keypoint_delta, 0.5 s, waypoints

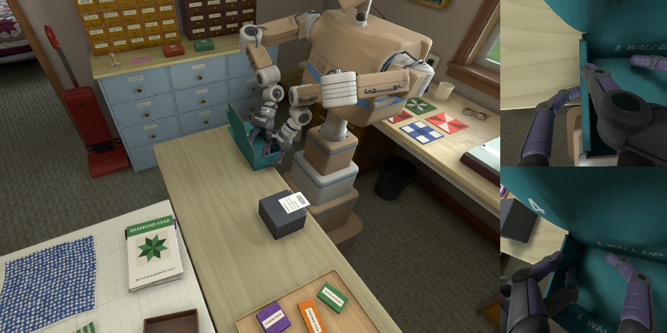R 29 724 823, -27 73 -63, -60 39 70, 66, tips 0 -39 145, 0 43 147. L 74 756 797, -45 88 -15, -41 -6 91, 3, tips 0 10 143, 0 -10 144. Base. Camera 781, 0 70 71, 100 0 0

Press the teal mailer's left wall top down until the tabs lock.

R502495493493511511497499507t500499501i500500500 L500504500503502496500501504t500480490i500531482 B500500500
